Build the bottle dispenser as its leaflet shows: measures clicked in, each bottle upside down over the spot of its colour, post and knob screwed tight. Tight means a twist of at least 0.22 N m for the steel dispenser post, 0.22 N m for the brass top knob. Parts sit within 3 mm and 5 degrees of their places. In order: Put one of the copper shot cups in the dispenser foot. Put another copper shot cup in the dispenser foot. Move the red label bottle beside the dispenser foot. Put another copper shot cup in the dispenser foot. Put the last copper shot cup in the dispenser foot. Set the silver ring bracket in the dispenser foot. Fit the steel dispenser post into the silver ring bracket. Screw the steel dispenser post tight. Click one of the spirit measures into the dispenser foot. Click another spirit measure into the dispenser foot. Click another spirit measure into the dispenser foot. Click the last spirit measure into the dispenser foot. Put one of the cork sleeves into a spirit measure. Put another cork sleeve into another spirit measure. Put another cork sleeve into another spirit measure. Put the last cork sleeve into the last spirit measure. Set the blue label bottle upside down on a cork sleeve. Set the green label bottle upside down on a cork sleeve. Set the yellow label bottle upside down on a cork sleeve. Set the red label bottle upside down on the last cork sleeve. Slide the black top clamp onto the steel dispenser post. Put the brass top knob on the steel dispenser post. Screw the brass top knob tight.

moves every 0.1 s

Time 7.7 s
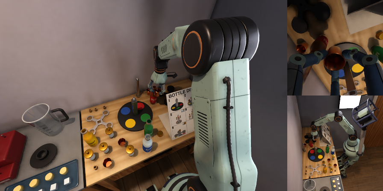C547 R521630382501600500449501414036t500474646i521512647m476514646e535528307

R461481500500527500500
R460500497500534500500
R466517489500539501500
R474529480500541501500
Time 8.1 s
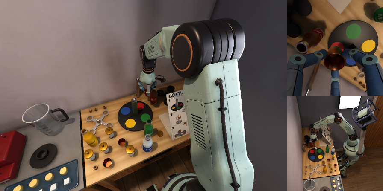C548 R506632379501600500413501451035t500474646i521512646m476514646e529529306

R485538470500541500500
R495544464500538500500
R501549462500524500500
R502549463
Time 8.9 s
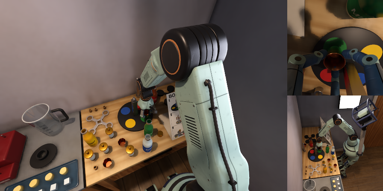C548 R504661359501600500400501493035t500474646i521512646m476514646e524531307

hold
R500500500
R500501500
R500506500
R500511500499500500500
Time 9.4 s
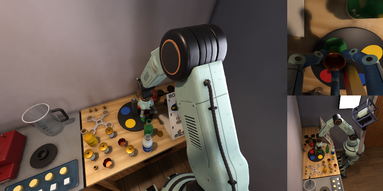C548 R504662359501600500400501493035t500474646i521512646m476514646e524532308

R499511500
R499508500
R500504500
hold
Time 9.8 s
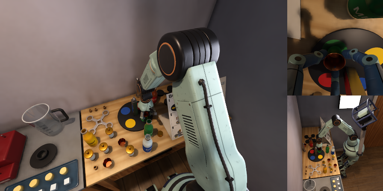C548 R504665359501600499400501493035t500474646i521512646m476514646e523534310

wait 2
Rt500507498i492495497m508495497
Rt500499500i499500500m501500500
R500499500t500498500i502501500m498501500
R500498500t500496500i503502500m497502500
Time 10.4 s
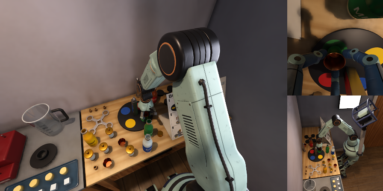C548 R504665359501600499400501493039t500472647i522513647m475515646e523534310

Rt500490500i510506500m491505500
R500497500t500490500i511506500m491505500
R500490500t500493500i508505500m495503500
R500479499t500498500i503502500
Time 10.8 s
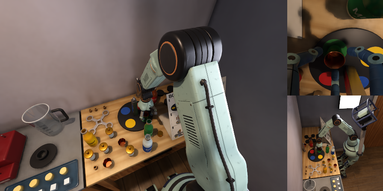C548 R504663359501600499400501493059t500462647i532519647m467519646e523533309

R501462497
R503448494
R507446487500502500500
R511451479500504500500
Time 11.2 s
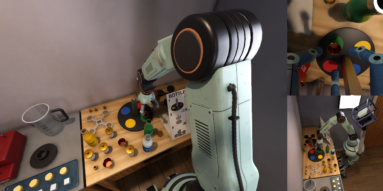C548 R505643356501600500400501494060t500462647i533519647m467519646e529522296

R510461470500505500500
R504471462500505500500
R488476457499505500500
R473477454499505500500
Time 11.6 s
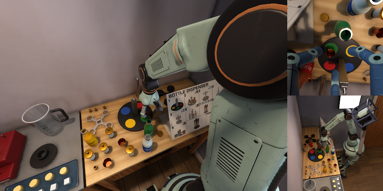C548 R505629340500600501400500502060t500462647i533519647m467519646e535513278

R460484456499504500500
R453495459499503500500
R450512465
R451527472
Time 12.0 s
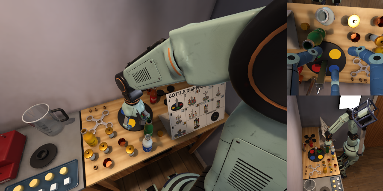C547 R487627323501600501400501507060t500462647i533519647m467519646e534512272

R456541478
R464550484
R475557488
R484557493
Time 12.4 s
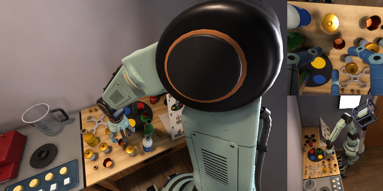C548 R471647315501600500400501507060t500462647i533519647m467519646e517519282

R493544497
R497529499
R500514499
R500505499
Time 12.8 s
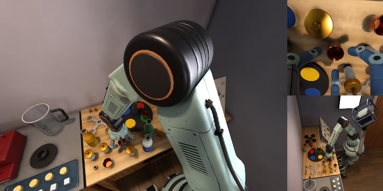C548 R469660314500600500400500506060t500462647i533519647m467519646e509525288

hold
hold
R500510501
R500519501
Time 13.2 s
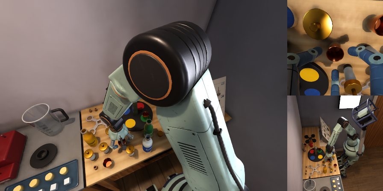C547 R469662315500600500400500506060t500462647i533519647m467519646e508526289

R499520501
R499515500
R500508500501500501500
hold
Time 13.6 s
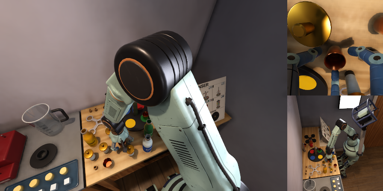C548 R469669315500600500400500506060t500462647i533519647m467519646e504530292

R500500500
hold
Rt500506500i495497500m504498500
hold
Rt500506500i495497500m504498500
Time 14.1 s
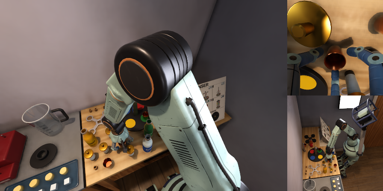C548 R469669315499600500400499506053t500467647i530517647m470518646e504530292

Rt500506500i495497500m504498501
Rt500506500i495497500m504498501
Rt500506500i495497500m504497500
Rt500506500i495497500m505497500
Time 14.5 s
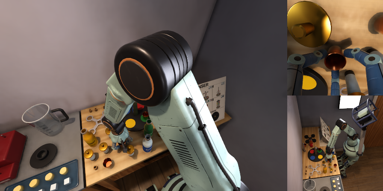C548 R469669315499600500400499506041t500473647i524514647m474516647e504530292

Rt500501500i499499500m505497500
Rm505497499
Rt500505498i494496497m505497498
Rt500511496i487492495m509494496
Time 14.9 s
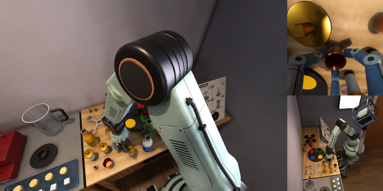C548 R469669315499600500400499506038t500474647i524514647m477514647e504530292

Rt500513495i485492494m511493495
hold
R500497501t500511496i487491495
R501492504
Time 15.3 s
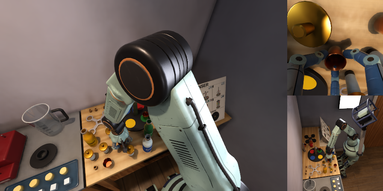C548 R469668315499600500400499506036t500475647i522514647m477513647e504530292

R501483518
R502476535500502500500
R502474549500514500500
R502475558500527499500
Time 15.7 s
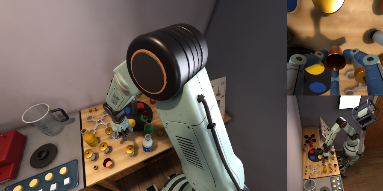C548 R470659328499600500401499515036t500475647i523514647m477513647e510528293

R500480562500537499500t500511496i487490494m512494495
R497487563500543500500t500513496i485489493m514493494
R495496564500545500500t500514495i483488492m516492493
R495504563501541499500t500515494i482488491m516491492
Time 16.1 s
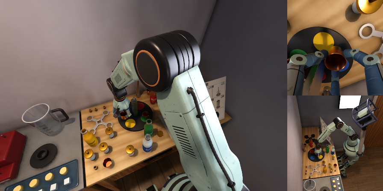C548 R469653356500600499428500569036t500476647i523514647m478513647e510535304

R496513554501527499500
R496520541501512500500
R497517523501504501500
R499511509
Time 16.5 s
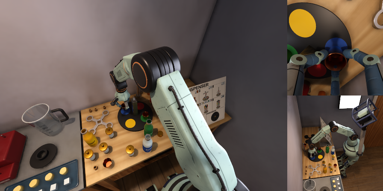C548 R468660373500600499449501586035t500476647i523514647m478513646e507547315

R499505501t500512495i485489493m513492494
R500502499501499500500t500510496i487491494m510494496
R500500499
hold
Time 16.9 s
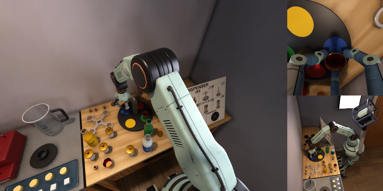C548 R468661374500600500448500585036t500475647i523513647m477513646e507548315

R499501500
R500506500
R501510499499500501500
R501511500
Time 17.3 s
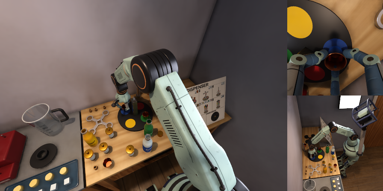C548 R468664374499600500448500585036t500475647i523513647m477513646e507549316

R501509500499500501500
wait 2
Rt500509497i490492496m509495497
R500500500t500503499i496497499m503498499
R500499500t500499500i501500500m499500500
Rt500497500i503501500m497501500
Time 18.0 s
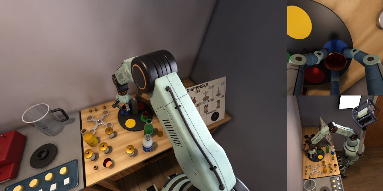C548 R468665374499600499448500585039t500474647i524514647m476514647e507550317

R500498500t500495500i504502500m496502500
R500496500t500489499i508505499m491505500
R500489500t500491499i506504499m494504500
R500478500t500495500
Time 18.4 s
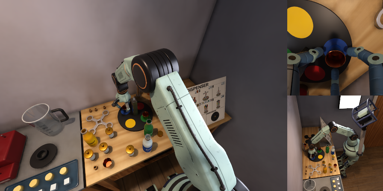C548 R468662374499600499448500585056t500464646i531518647m469518647e507549316

R500460500i501500500
R501445500500502500500
R503440500500505499500t500501500
R507441502500508499500
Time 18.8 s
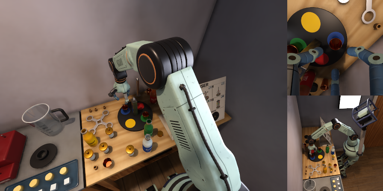C547 R469639374499600500452500588056t500464647i532518647m469518647e511539310

R516446511500511499500
R526450521500513499500
R536458528500513499500
R543467530500512499500
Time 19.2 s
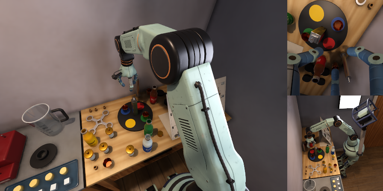C548 R482618383500600500470500595056t500464647i532518647m469518647e518533307

R551482528500511499500
R557495525500509499500
R560507522500505499500
R558517518500502500500
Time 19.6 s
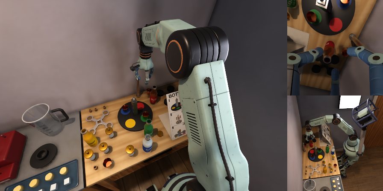C548 R506617393500600500480500598056t500464647i532518647m469518647e527534311

R548527514
R535532510
R519529505
R507521502
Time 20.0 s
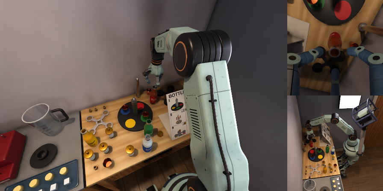C548 R519630397500600500480500598056t500464647i531518647m469518647e533537316

R502511500501500499500
hold
hold
hold
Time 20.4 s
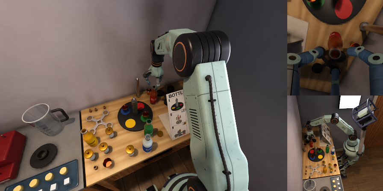C548 R520631397500600500480500598056t500464647i531518647m469518647e533537317

R499511500t500501500i499500500
R499521500t500505499i494497499m505497499
R500522500t500503500i497499500m503498500
R500516500t500505498i494496498m506496498
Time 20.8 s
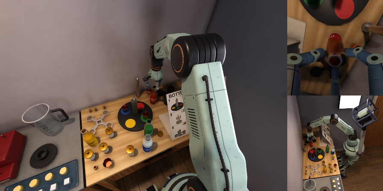C548 R519639397500600500480500598049t500468646i528516646m472517646e533539319

R500509499t500499500i501500500m500500501
hold
R500500500t500498501m498501501
Ri501501501
Rt500504501i496498501m505497500
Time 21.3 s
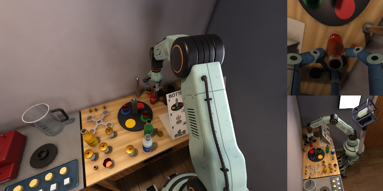C548 R519640397500600501480500598050t500467647i529516647m472516647e532540319

Rt500505500i496498500
Rt500505500i495497500
Rt500506500i495497500m505497500
Rt500505500i495498500m505497500
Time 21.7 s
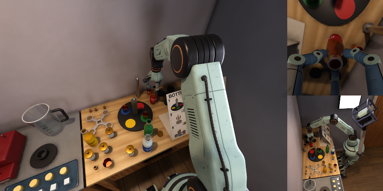C548 R519640397500600501480500598036t500474647i523513647m478513647e533540319

Rt500505500i495497500m505497500
Rt500506500i495497500m505497500
Rt500505500i495497500m505497500
Rt500505500i495497500m501499500
Rt500504498i495497498m506496497
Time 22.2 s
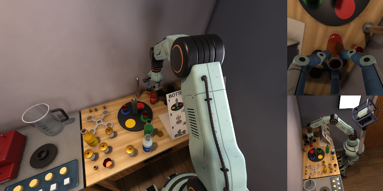C548 R519640397500600501480500598026t500479647i518510648m482511648e532540319

Rt500512494i485492492m516490491
Rt500516492i480489488m522487488
R500499500m520488488
R500492499i482489489
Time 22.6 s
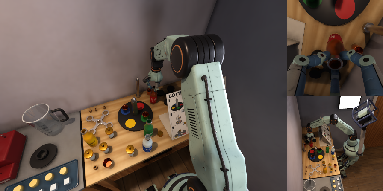C548 R519640397500600500480500598023t500481646i517510647m483510647e533540319

R500482497
R499469488t500517491i480488487m522488486
R497460475t500519490i477487485m525487484
R494460460t500521488i475485483m527485482
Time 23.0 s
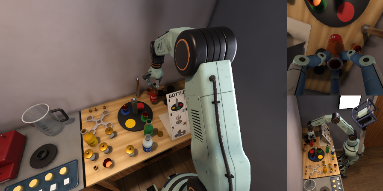C548 R519629391500600501480499598022t500481646i516509646m483509646e533532312

R491466448500498500500t500521489m527485483
R485471442499491500500
R479474443499482500500
R471477446499474500500
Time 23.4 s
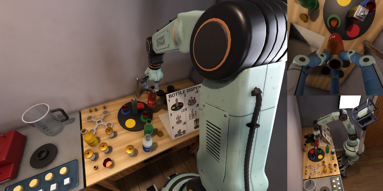C548 R512616368500600502467499594022t500481646i516510646m483510646e534518291

R465480449499470500500
R460487451499468500500
R456496453499469500500
R456509455499475500500
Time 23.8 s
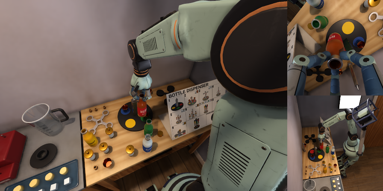C547 R496611347500600502429499571022t500481646i516510646m483510646e534513277

R457520456498481500500
R460530459499490500500
R462537462
R466540466499499501500
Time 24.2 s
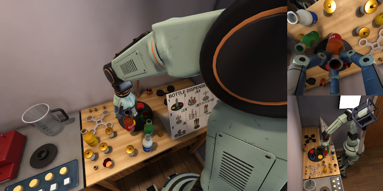C548 R478623329501600501418500557022t500481646i516510646m483510646e529514276

R472538471
R483527482
R493514492
R498504498
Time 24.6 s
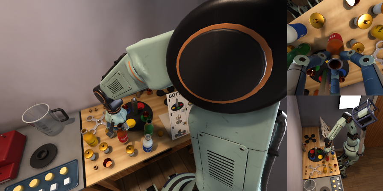C548 R470635321501600500418500557022t500481646i516510646m483510647e522517279

hold
R500500500
hold
hold
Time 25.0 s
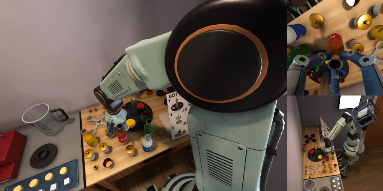C548 R470636321500600500418500557022t500481646i516510646m483510647e522517280

hold
R500506500501500500500
R500512501
R500512501
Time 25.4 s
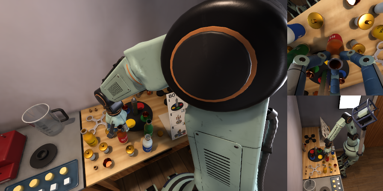C548 R470638321500600501418500557022t500481646i516510646m483510647e521518281

R500508500
hold
hold
hold
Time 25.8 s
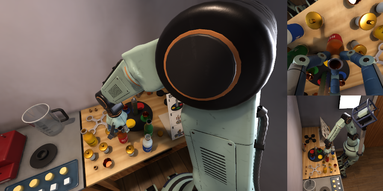C548 R470640321500600501418499557022t500481646i516510646m483510647e520518281

R500500500t500515493i481488489m521489488
Rt500505498i493496497m508496497
R500499500500500499500t500499500i501500500m499500500
R500497500t500497500i503501500m497501500
R500491500t500495500i504502500m496502500
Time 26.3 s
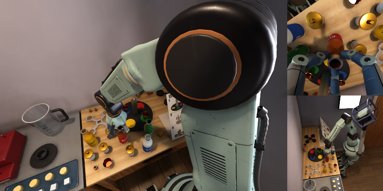C548 R470640321501600501418500557028t500478646i519511647m480511647e520518281

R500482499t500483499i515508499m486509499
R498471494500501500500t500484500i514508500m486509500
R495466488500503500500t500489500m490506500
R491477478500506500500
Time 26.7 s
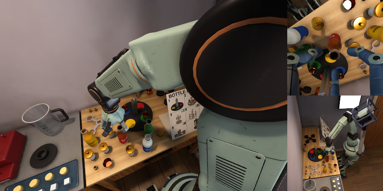C548 R468627317501600502420499559058t500463646i532518647m468519647e525515276

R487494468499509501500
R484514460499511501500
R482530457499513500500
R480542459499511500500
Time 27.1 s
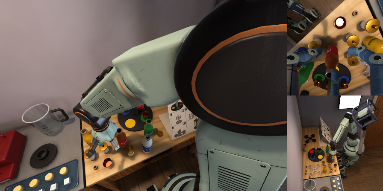C548 R461635300501600501431500572060t500462646i533519647m467519647e522515273

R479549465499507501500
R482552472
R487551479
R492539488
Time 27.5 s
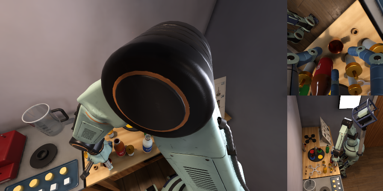C548 R454657289500600500434500575060t500462646i533519647m467519647e505523276

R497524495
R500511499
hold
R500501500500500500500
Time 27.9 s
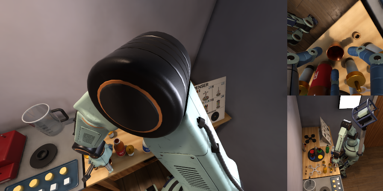C548 R454661289499600500434500575060t500462646i533519647m467519647e500526277

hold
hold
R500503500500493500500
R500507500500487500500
